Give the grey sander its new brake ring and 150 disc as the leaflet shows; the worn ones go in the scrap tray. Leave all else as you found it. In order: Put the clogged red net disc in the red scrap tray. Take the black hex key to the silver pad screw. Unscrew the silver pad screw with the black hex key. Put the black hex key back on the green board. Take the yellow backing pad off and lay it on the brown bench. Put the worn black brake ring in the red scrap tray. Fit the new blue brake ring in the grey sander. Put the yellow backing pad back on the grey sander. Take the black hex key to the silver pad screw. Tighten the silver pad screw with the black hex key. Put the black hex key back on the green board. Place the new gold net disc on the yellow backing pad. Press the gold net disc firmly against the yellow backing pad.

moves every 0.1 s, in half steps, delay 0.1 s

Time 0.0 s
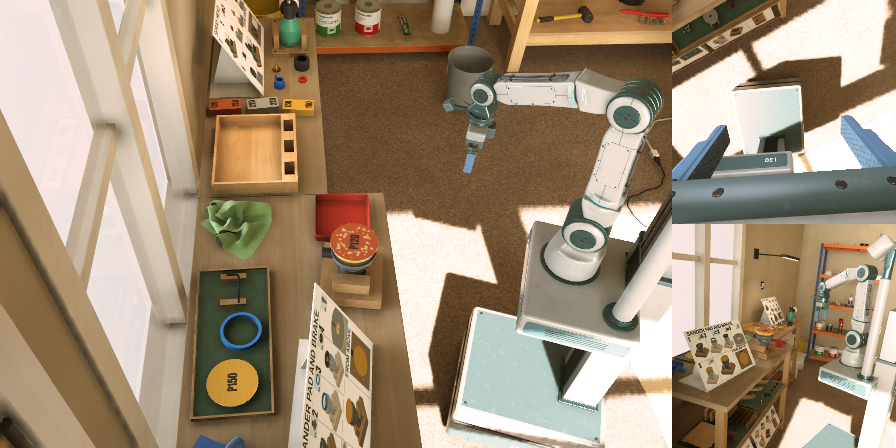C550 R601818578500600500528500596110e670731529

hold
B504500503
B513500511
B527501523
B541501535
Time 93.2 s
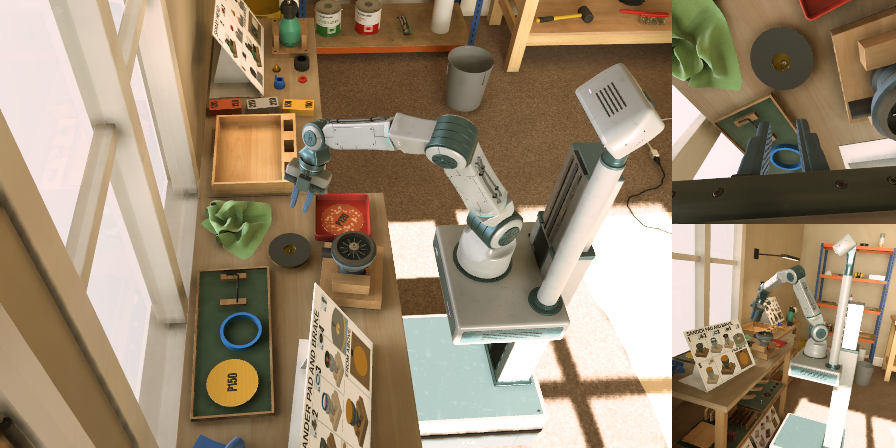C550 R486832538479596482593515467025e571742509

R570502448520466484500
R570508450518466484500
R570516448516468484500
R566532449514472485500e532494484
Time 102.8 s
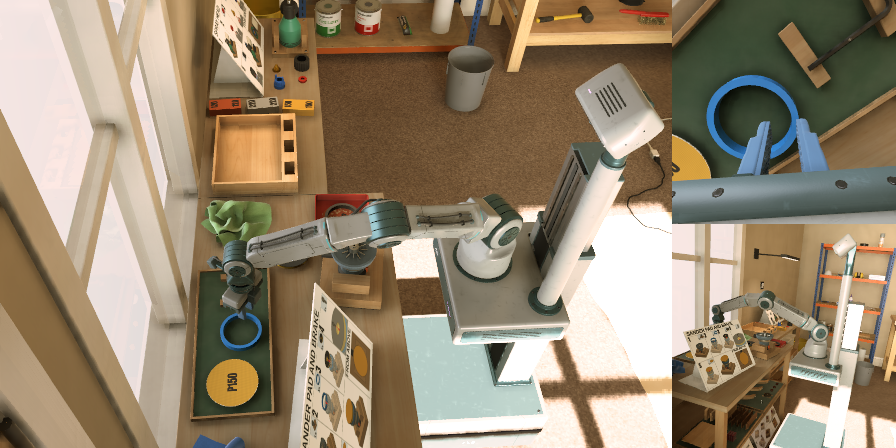C550 R452871481500600500547500588024e536784487

R512544516
R505528507
R500520500
R500518500
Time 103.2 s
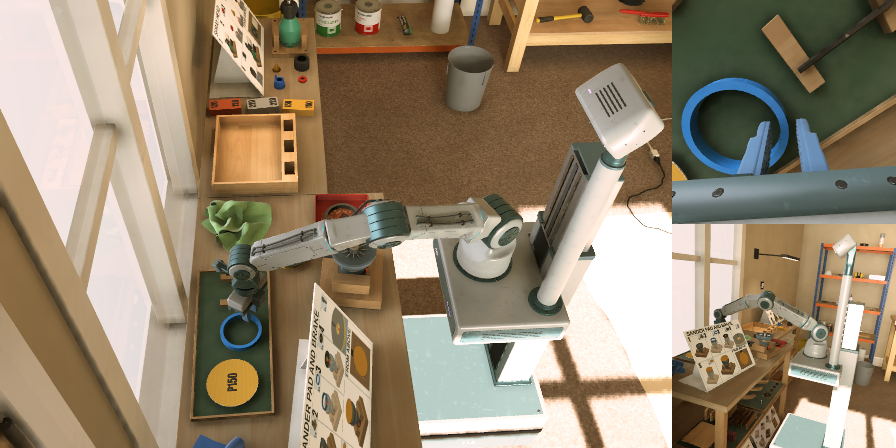C550 R454878484500600500548500588024e536785487

hold
hold
R500500500
R500500500500500500476
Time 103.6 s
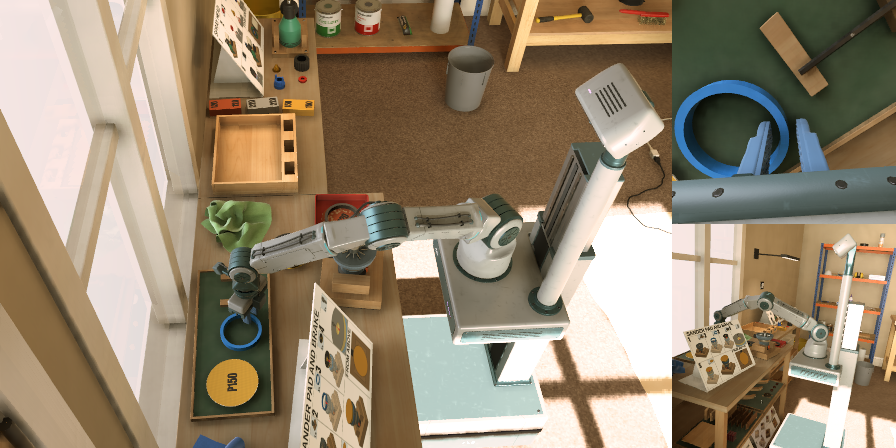C550 R454880484500600500548500588024e536786487

hold
hold
hold
R500482500
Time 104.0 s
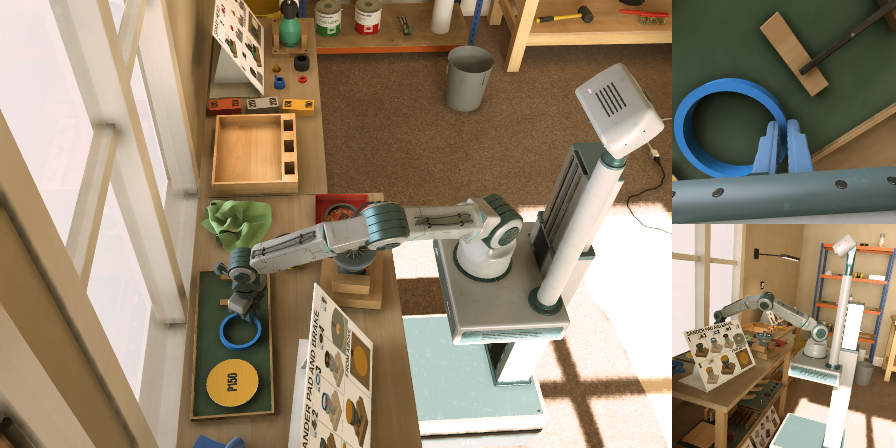C550 R454880484500600500548500588007e536786487

R502450500
R500440500
R500462500
hold
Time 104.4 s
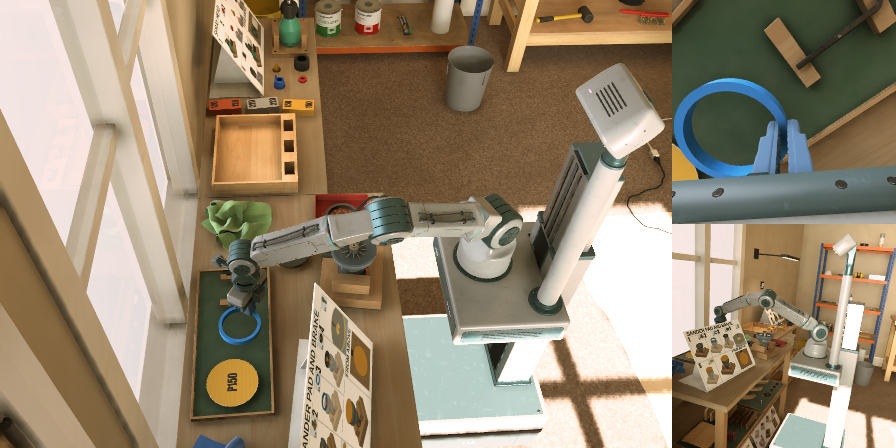C550 R455872483500600500547500588007e537782488

hold
hold
R506456505500496500500
R511412507500494500500e526456505
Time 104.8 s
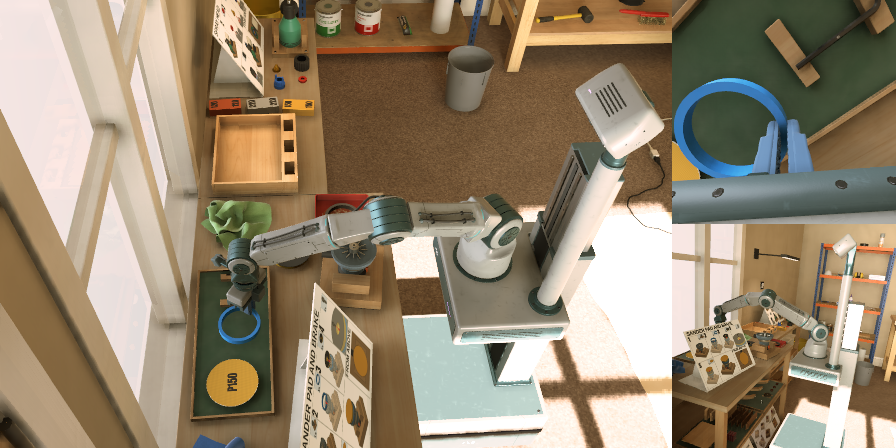C550 R454872484500600500547500588007e537782488

R515384510500490500500e531446510
R517390510500488498500e529450513
R515390512500488498500e528452517
R517390514500488500500e528456519
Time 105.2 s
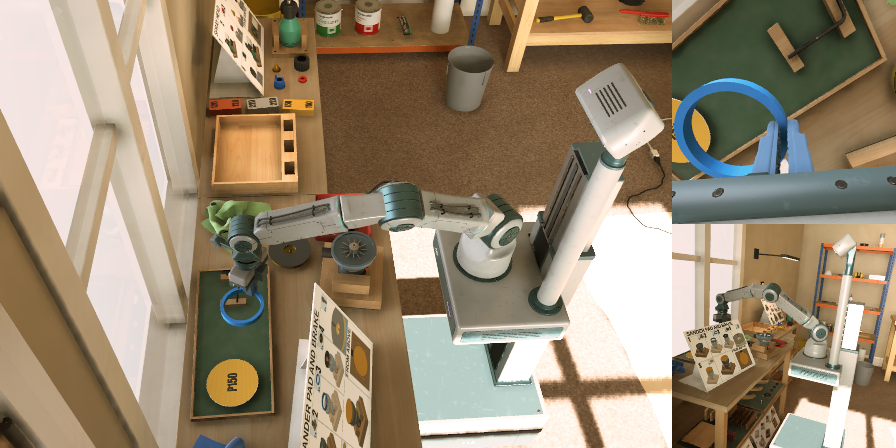C550 R457850485500600500541500591007e543772490

R520390514500486500500e528458519
R524394517500486500500
R531396524500488500500
R541402529500488498500
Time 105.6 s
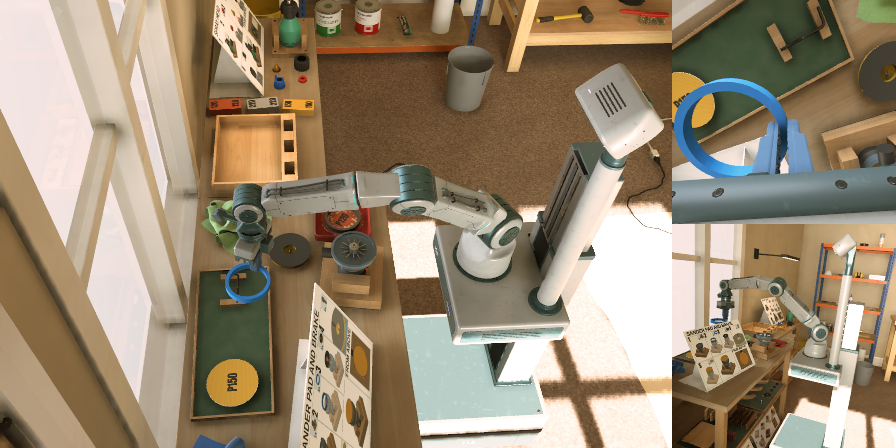C550 R461827488500600500532500595007e549763494

R554414538500486498500
R565428548500486498500
R576444555498488500500
R583460562500488500500
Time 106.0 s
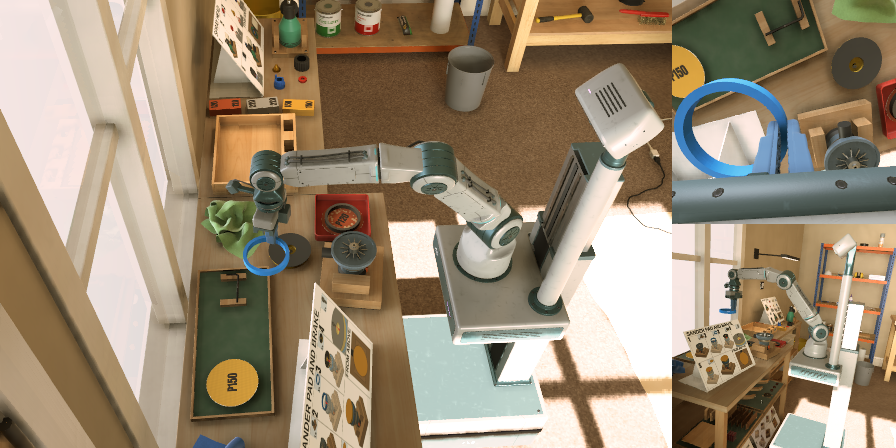C550 R473810497500600500523500597007e560751499

R589478565500486498500
R591490565500486498500
R591502565500486498500
R589512565500488500500
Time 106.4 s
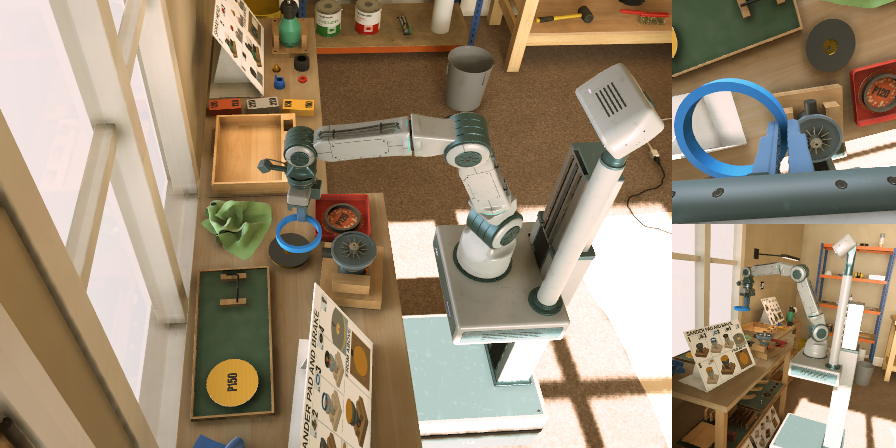C550 R488806508500600500515500599007e577739508

R587524562500488500500
R586534560500486498500
R576554553500486498500
R565572546500488500500
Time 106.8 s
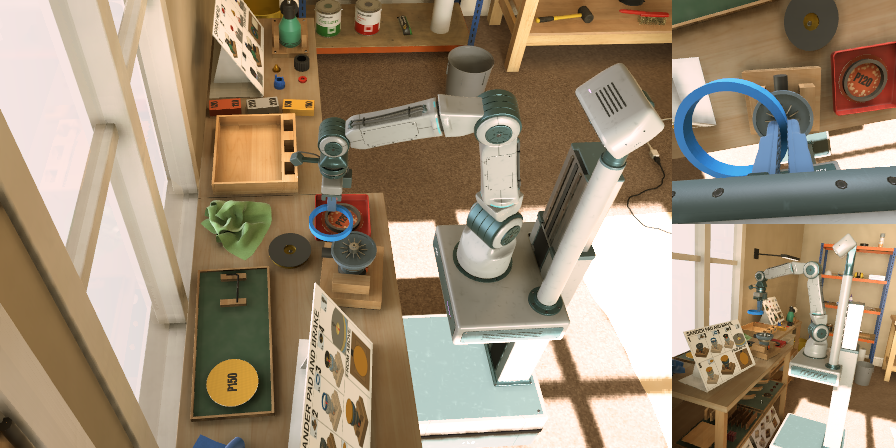C550 R506810521500600500506500600007e593733519

R550588536500488500500
R537598526500486500500
R528604519500488500500
R524602517500492500500
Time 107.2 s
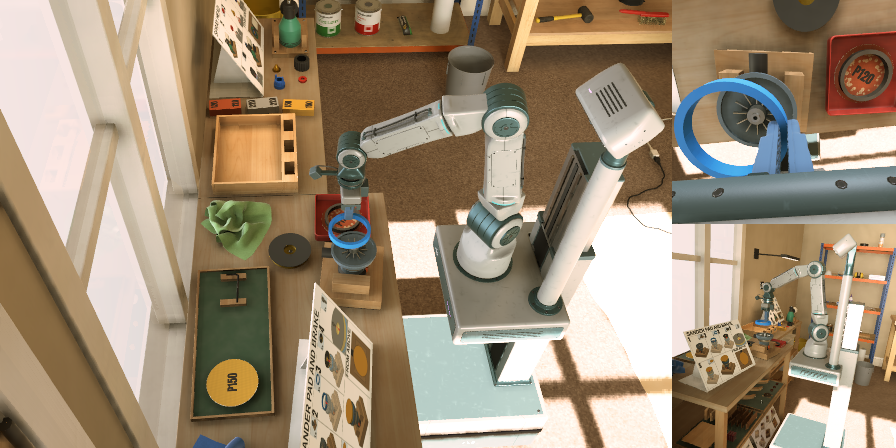C550 R518830530500600500495500600007e598732523

R515580510500496500500
R506554505
R500526500e482506484
hold
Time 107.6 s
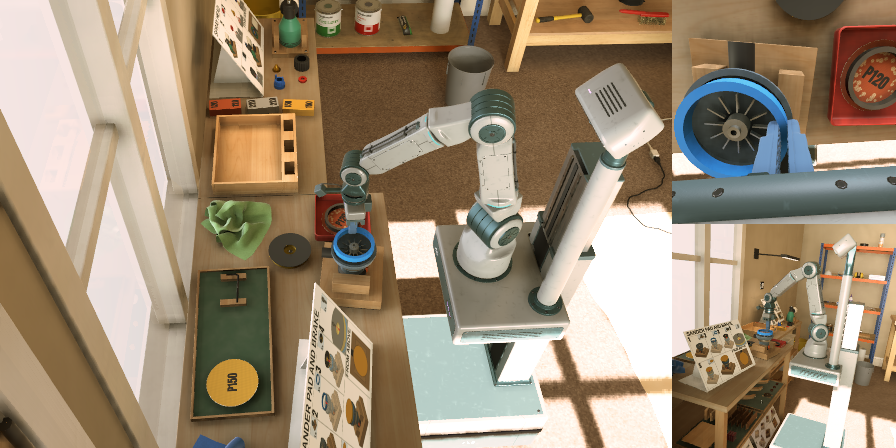C550 R520845532500600500492500600007e591733520

hold
hold
R500502500
R500506498
R500508498
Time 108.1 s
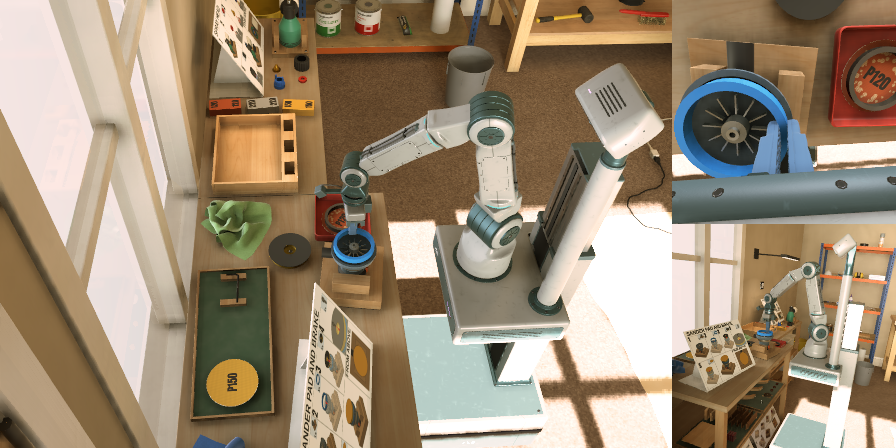C550 R520846532500600500492500600007e590734519

R500510498
R500512498
R500512500
R498508500
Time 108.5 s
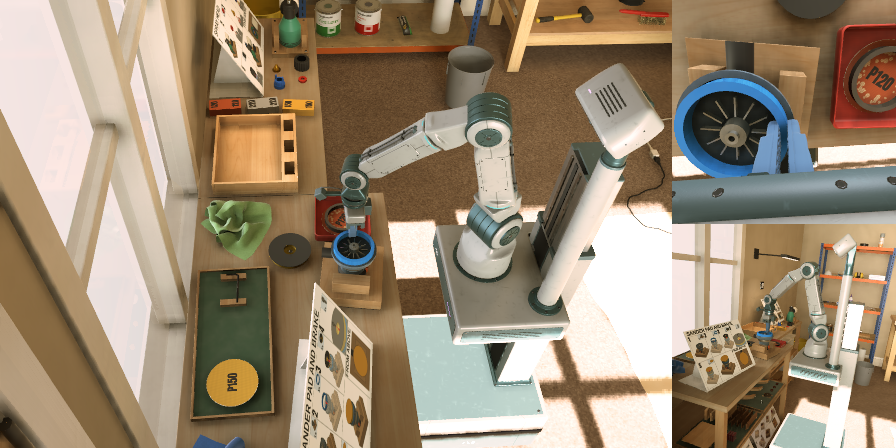C550 R520848531500600500493500600007e589734518

hold
hold
R500504500500500500517
R500498500
